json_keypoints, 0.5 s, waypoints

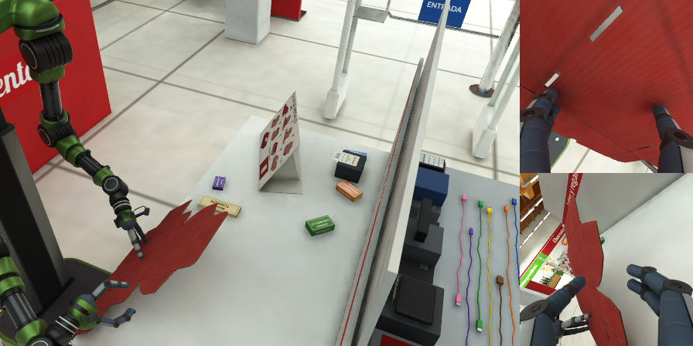R 609 -209 176, 55 80 -24, 47 -53 -71, 58, tips 0 -38 146, 12 37 147, -12 37 146. L 452 62 25, 51 -20 -83, 51 -71 49, 126, tips 0 76 145, 12 -75 146, -12 -74 146. Base. Camera 1170 -736 1261, -26 72 -65, 92 38 6
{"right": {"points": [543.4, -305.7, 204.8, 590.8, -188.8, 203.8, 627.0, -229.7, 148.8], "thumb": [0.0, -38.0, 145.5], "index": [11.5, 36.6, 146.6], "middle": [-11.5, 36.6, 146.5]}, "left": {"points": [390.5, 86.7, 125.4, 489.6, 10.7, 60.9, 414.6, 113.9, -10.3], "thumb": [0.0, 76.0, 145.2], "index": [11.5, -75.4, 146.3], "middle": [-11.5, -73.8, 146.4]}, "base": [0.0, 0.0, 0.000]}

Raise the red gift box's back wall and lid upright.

{"right": {"points": [577.6, -239.3, 190.3, 592.5, -101.8, 213.7, 669.3, -169.3, 110.5], "thumb": [0.0, -72.8, 146.9], "index": [11.5, 73.2, 147.1], "middle": [-11.5, 73.2, 147.0]}, "left": {"points": [393.4, 87.8, 121.5, 490.3, 13.5, 56.7, 421.0, 110.2, -12.1], "thumb": [0.0, 70.0, 147.1], "index": [11.5, -64.4, 150.3], "middle": [-11.5, -73.7, 146.4]}, "base": [-0.1, -0.1, 0.000]}
